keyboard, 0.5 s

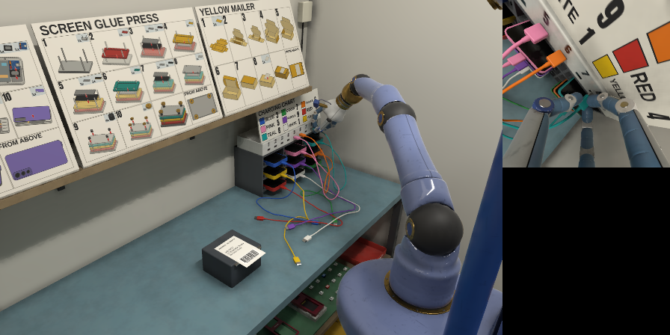R 249 572 1478, -49 77 41, 34 -27 90, 11, tips 0 -15 146, 8 5 143, -13 9 146. Base. Camera 759, 0 45 89, 100 0 0

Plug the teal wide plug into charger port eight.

> x11 thumb 1 3 -2 index -4 -3 -3 middle 5 -3 -3
